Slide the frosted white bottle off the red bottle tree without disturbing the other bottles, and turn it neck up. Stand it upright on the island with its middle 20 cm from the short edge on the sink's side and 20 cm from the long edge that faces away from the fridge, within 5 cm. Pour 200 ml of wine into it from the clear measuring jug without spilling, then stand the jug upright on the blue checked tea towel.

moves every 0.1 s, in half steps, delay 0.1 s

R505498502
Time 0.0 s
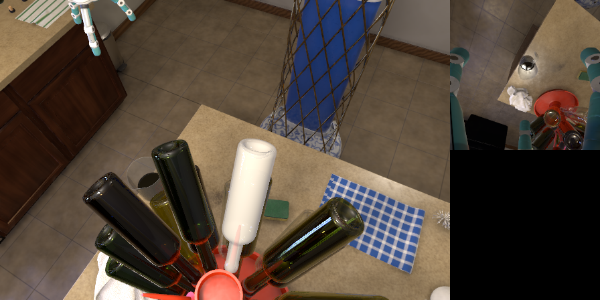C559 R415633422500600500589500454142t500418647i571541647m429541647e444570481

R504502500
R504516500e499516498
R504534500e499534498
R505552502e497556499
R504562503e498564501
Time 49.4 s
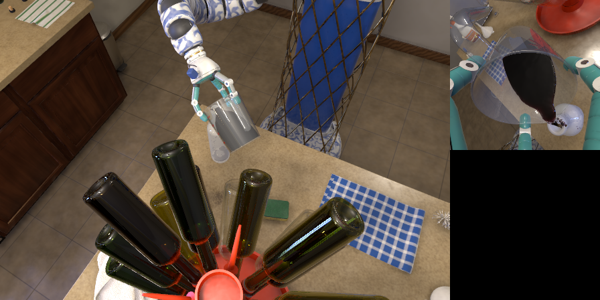C559 R490684398546559433438575523111t500437647i553531647m443533647e459677502

R502496504496500497500t501532497
Rt501532497
R504496503496500497500t501532497
Rt501532497
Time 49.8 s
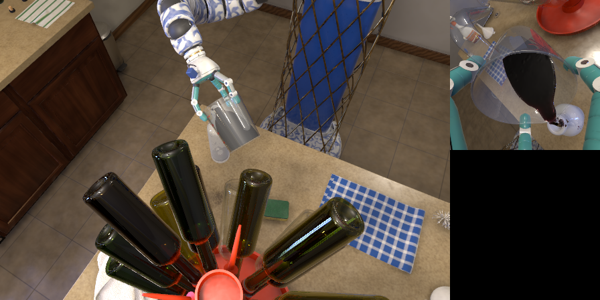C559 R490684398546558433438575523111t500437647i553531647m443533647e459677502

Rt501532497
R503496501497500499500t501532497
R501496502t501532497
R502496504496500497500t501532497
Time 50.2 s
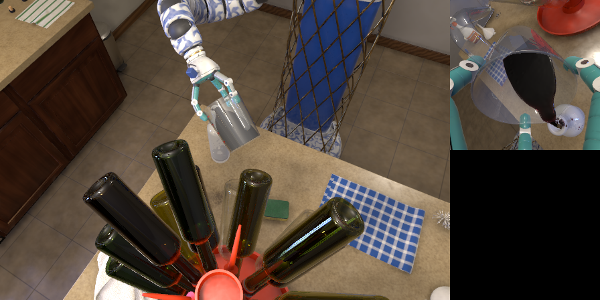C559 R490684398546557432439576522111t500437647i553531647m443533647e459678502

Rt501532497
Rt502532497
R503496501496500500500t502532497
R503496501t502532497m538479496
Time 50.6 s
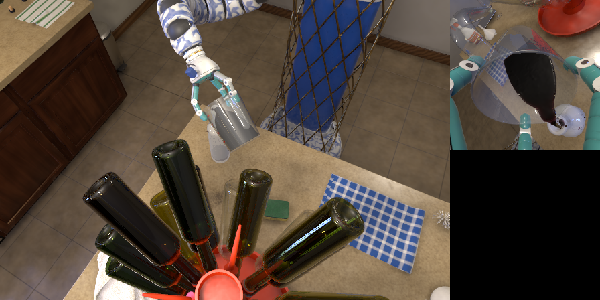C559 R490684398547556432439576522111t500437647i553531647m443533647e459678503

Rt502532497
R502496504496500497500t502532497
Rt502532497
Rt502532497
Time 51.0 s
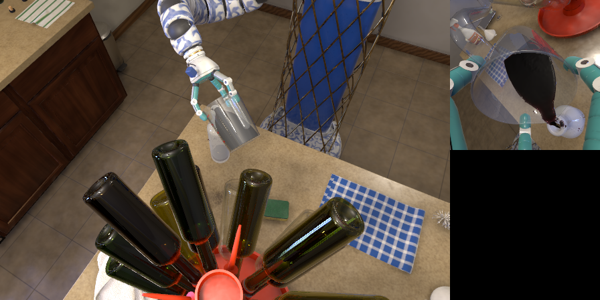C559 R490684398547556431439577521111t500437647i553531647m443533647e459679503

Rt502532497
R504496503497500499500t502532497
R504496503496500497500t502532497
Rt502532497
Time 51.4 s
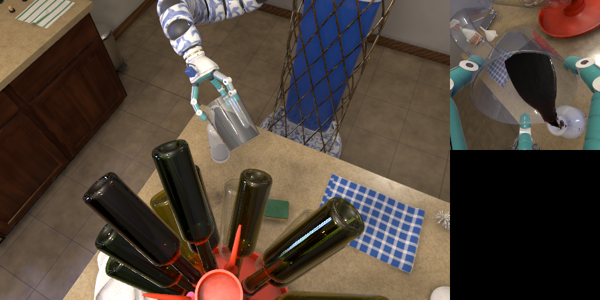C559 R490684399547555431440577520111t500437647i553531647m443533647e459679504

Rt502532497
R501496502497500499500t502532497
Rt502532497
R501494502497500499500t502532497
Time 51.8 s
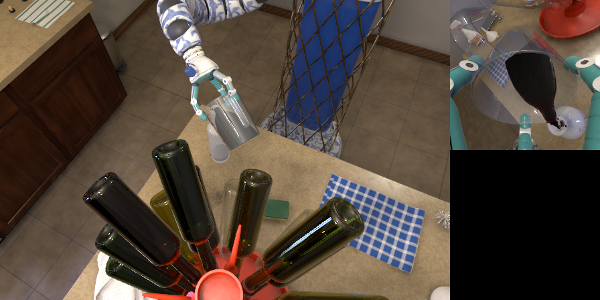C559 R490684399548554431440578520111t500437647i553531647m443533647e459680504

R504494503496500497500t502532497
Rt502532497
R504496503t502532497
R504496503496500500500t502532497
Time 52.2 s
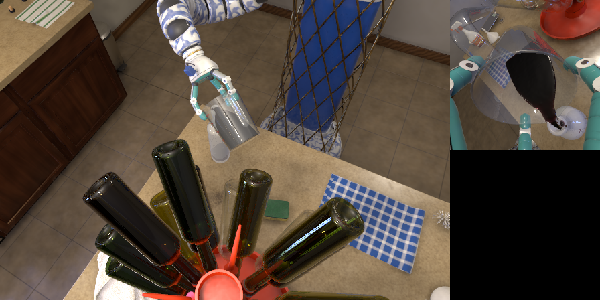C559 R489684399548553430441578519111t500437647i553531647m443533647e459681505

Rt502532497i456473490
Rt502532497
R503496501496500497500t502532497
Rt502532497
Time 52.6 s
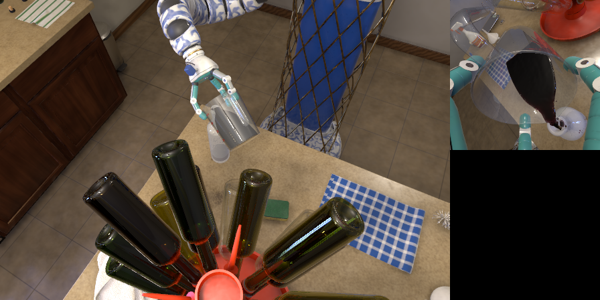C559 R490684399548552429441578518111t500437647i553531647m443533647e459681505

Rt502532497
R502496504t502532497
R502496504497500499500t502532497
Rt502532497
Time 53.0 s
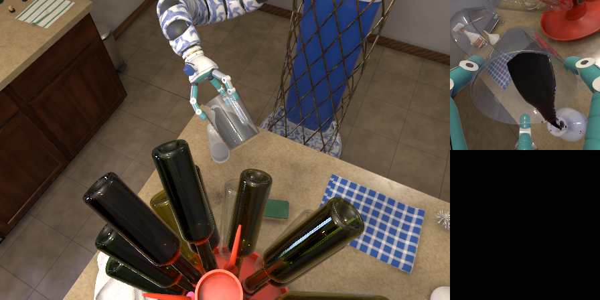C559 R489684399548551429441579517111t500437647i553531647m443533647e459682505

Rt502532497
Rt502532497m538479497
Rt502532497
Rt502532497
